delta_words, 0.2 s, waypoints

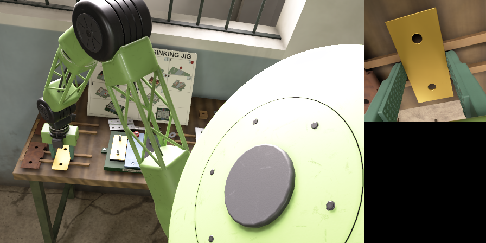R -279 991 807, 0 100 0, 100 0 2, 52. Base. Camera 1003, 11 68 73, 99 -15 0

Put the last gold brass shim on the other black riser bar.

R up 19 tipaway 0 close 13 B500500500
